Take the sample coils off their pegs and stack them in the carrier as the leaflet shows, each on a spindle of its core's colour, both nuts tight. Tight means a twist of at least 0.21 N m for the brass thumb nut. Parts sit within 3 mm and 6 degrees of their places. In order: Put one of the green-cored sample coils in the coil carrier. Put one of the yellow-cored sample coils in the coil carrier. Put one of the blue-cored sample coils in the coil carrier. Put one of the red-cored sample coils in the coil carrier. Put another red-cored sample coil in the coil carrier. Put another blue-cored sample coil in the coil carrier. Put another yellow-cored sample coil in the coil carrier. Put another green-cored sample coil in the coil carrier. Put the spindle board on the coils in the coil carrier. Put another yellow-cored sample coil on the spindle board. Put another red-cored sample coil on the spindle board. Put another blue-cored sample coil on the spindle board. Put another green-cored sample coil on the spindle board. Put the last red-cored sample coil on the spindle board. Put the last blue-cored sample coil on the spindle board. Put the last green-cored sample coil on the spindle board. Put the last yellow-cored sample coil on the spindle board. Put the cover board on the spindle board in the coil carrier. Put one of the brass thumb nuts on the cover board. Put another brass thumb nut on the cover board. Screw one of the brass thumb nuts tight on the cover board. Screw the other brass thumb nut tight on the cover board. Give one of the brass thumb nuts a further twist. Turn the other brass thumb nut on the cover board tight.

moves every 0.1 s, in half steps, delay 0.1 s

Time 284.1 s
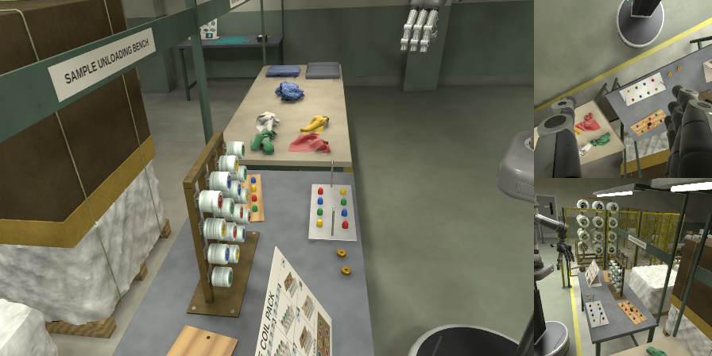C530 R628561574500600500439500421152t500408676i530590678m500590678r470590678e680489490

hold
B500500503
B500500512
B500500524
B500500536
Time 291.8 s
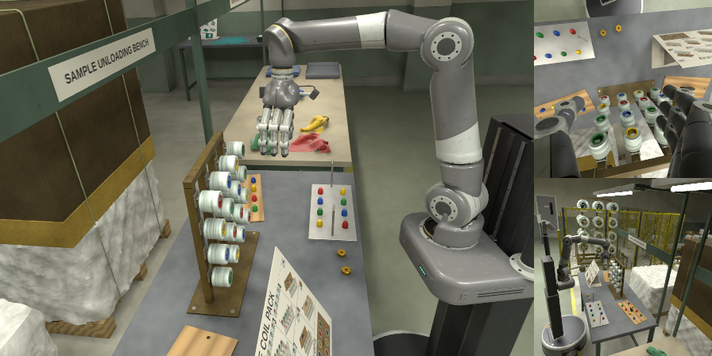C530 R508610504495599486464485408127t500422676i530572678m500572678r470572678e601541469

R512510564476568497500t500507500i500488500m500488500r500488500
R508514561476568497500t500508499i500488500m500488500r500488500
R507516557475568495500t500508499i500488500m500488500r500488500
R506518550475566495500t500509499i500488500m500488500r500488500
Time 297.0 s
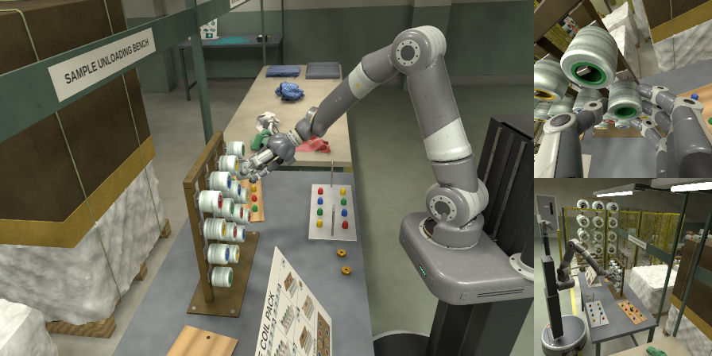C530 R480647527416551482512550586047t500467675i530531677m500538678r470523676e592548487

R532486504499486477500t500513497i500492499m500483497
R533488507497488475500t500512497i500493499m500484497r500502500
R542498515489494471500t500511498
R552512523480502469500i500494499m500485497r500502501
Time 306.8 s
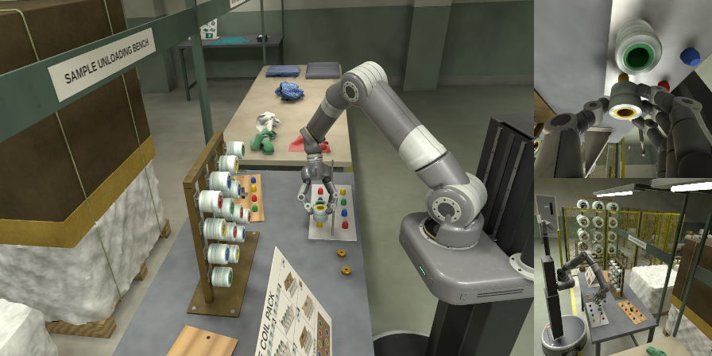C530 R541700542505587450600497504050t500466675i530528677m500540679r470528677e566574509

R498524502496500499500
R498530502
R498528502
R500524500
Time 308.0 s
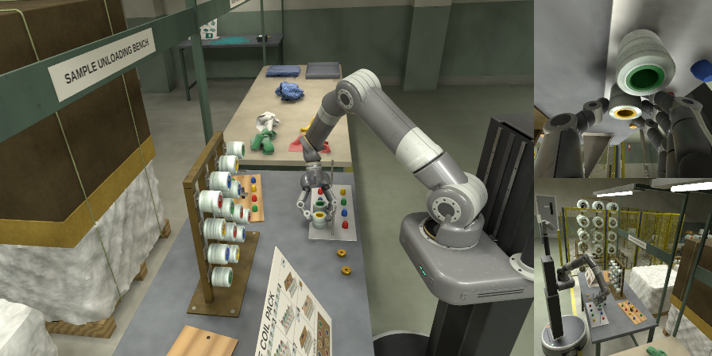C530 R541708543505586449600497504052t500465675i530529677m500541679r470529678e563580512

R502482500t500496500i500505500m500503500r500504500
R502462498t500492500i500511501m500507500r500512500
R500442498499496504500t500491500i500512501m500506499r500513500
R495430495502492511500m500502499r500510500
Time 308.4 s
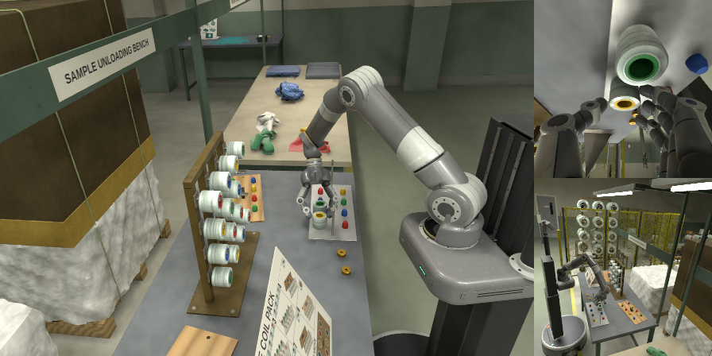C530 R541703543505586449600497504062t500460675i530537678m500546679r470537678e564577511

R471422482507482526500m500498499
R448420465512470539500i500502500m500497500
R430420453517460548500
R421422447520458553500i500501500e561432443
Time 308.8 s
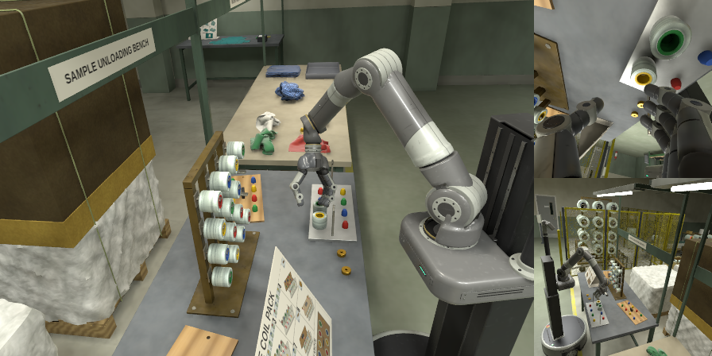C530 R533686538493589456596519522067t500455675i530543678m500545678r470544678e572564502

R418424442524458552500e563438439
R419426439526460552500
R418426432528460551500
R420428433533462550500
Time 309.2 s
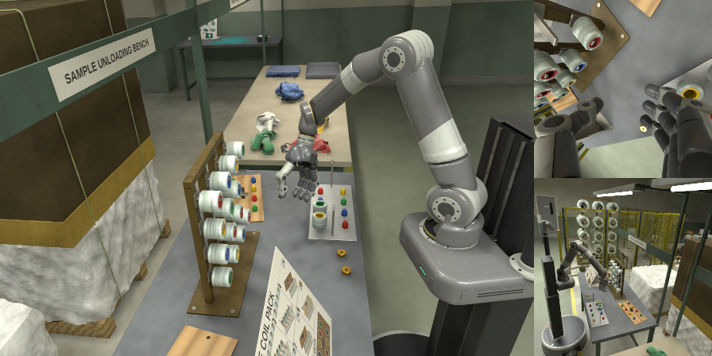C530 R514669525470589467570544556066t500455675i530544678m500544678r470544678e585551488

R422428431535464548500
R425428430538466546500
R426432432540468543500
R431442437539472539500
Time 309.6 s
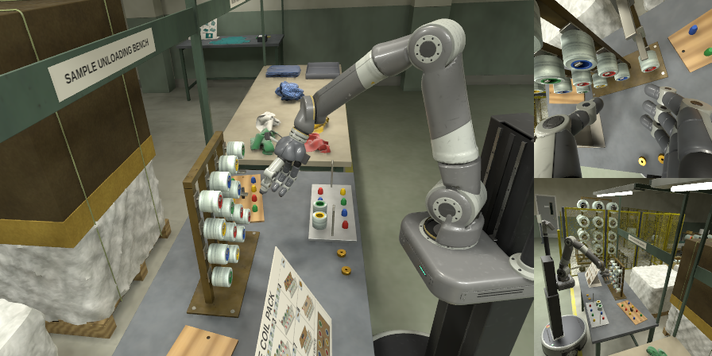C530 R496653510447582480534542584066t500455675i530544678m500544678r470544678e596543474

R442464452532480531500
R455486470523488525500
R466502487514496523500
R474512499506504522500
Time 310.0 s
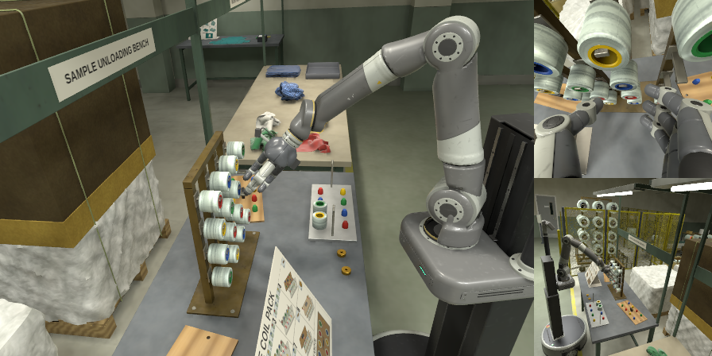C530 R483646501432573490513526596066t500455675i530544678m500544678r470544678e602541467

R475514503501508523500
R475512501500506522500
R474512505502506521500
R473510505501508523500
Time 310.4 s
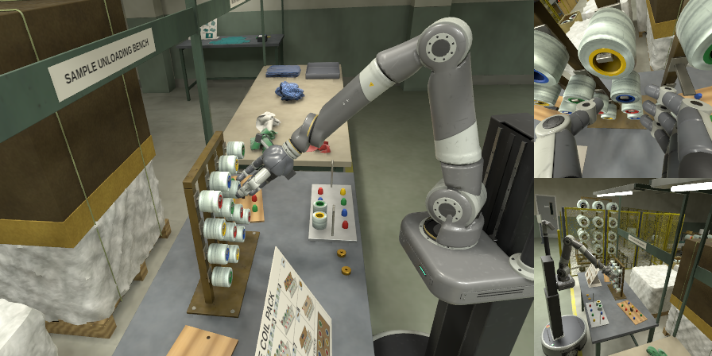C530 R478648501421561494513526596066t500455675i530544678m500544678r470544678e599542469

R473508503502506521500
R477506503502506519500
R485504503502506513500
hold
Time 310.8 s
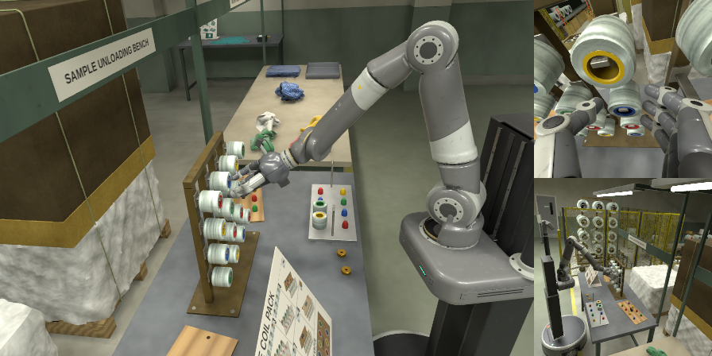C530 R472649502414550498513526596066t500455675i530544678m500544678r470544678e594543473

R500500502500500502500
hold
hold
R500498500t500501500i500498500m500498500r500499500
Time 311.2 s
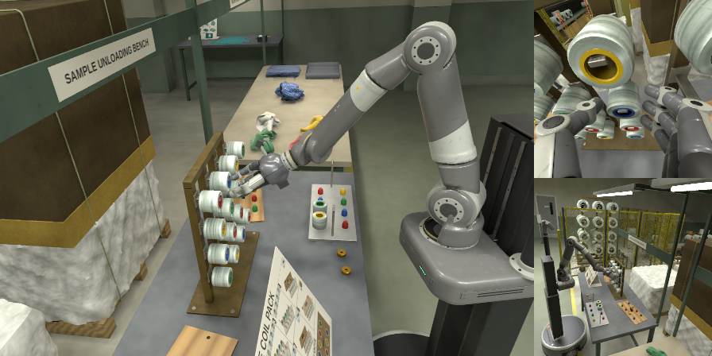C530 R472650502412548499513526596066t500455675i530544678m500544678r470544678e593544473

Rt500510500i500490500m500490500r500490500
R500496500t500512500i500488500m500488500r500488500
Rt500511500i500489500m500488500r500489500
Rt500503500i500500499m500499500r500500499
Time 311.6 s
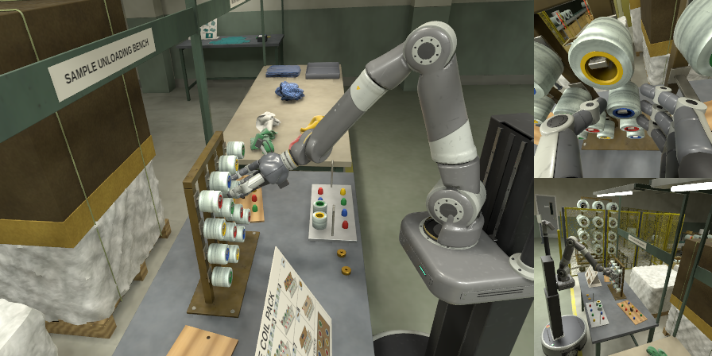C530 R472649502412548499513526596051t500462676i530535678m500537679r470535678e593544473

R500496498t500509498i500498499m500494498r500499499
R506490499499498496500t500517494i500495498m500489496r500495498
R513486498500498490500t500518494i500493498m500488496
R523488499499496485500t500520494i500490498m500481496r500490498
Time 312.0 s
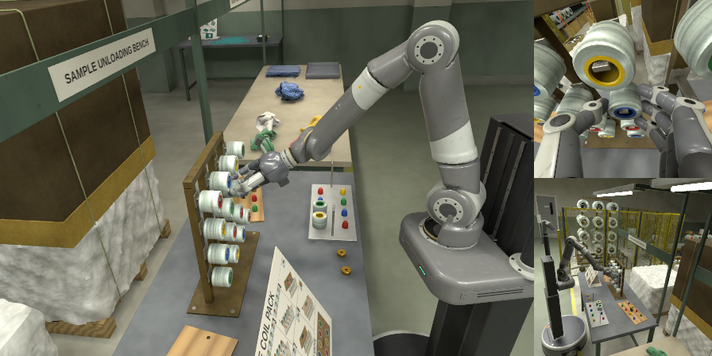C530 R473648502414550498513526596049t500467674i530531677m500539678r470531676e594543472

R527490497498494481500t500517495m500478495
R527490499496494479500t500517496i500491499m500478496
R526488501496494479500t500516496i500493499r500496500
R526490501499494477500t500515496m500480496r500498500
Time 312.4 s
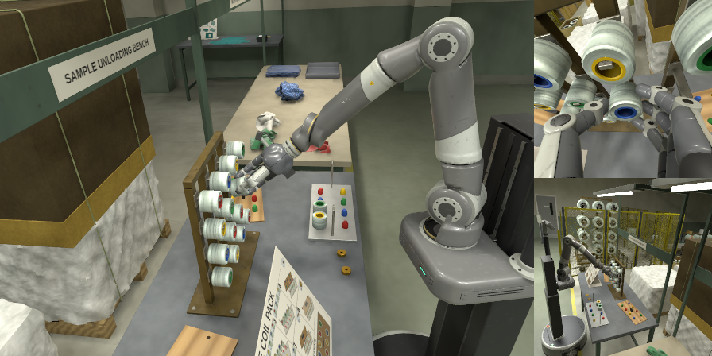C530 R478646501422562494513526596048t500467674i530528677m500539678r470527676e600541469

R524488501499494477500t500514496i500495499m500481496r500499500
R527492506494498478500t500513497i500496499m500482496
R531498517488502481500t500512497r500500501
R539516539480508480500i500497499m500483496
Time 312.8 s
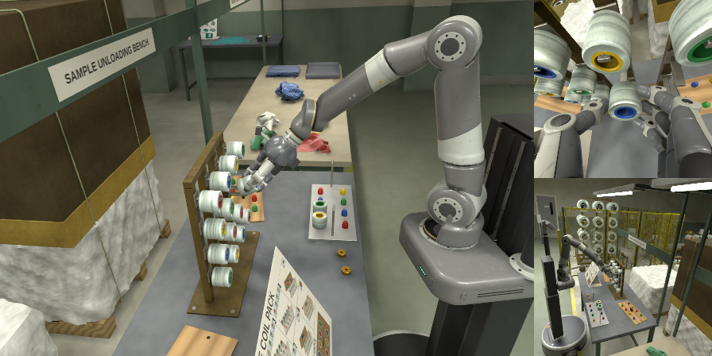C530 R484644502431572490514527595048t500467675i530528677m500539678r470527676e603541466

R546542563472516476500t500511497m500483497
R553558580467522473500m500484497
R557564591465524470500t500510498r500500499
R560564594468526469500i500498500e458530577
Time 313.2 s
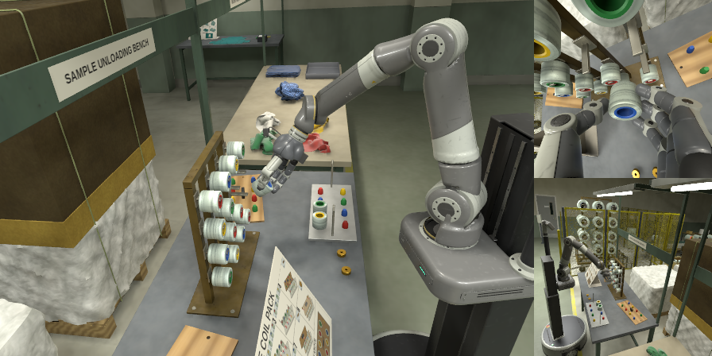C530 R494652514443580482531541586048t500467675i530529677m500539679r470527677e598543473

R564564595470530467500
R566560597470532465500
R564558595473532464500
R566556595475534464500
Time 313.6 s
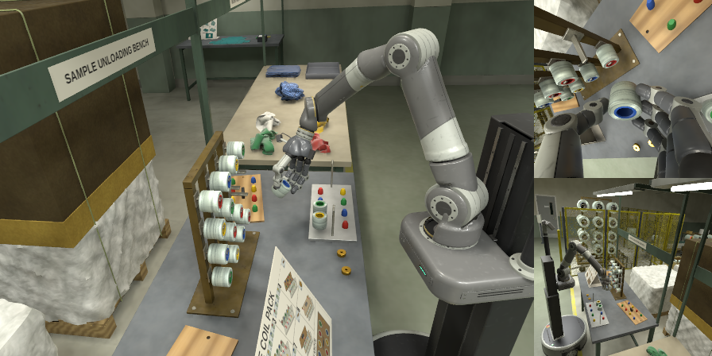C530 R511668537460587471562549561049t500467675i530529677m500539679r470528677e589550490

R568554596475534462500
R570552596475536460500
R570552596477538461500
R573552592479540461500
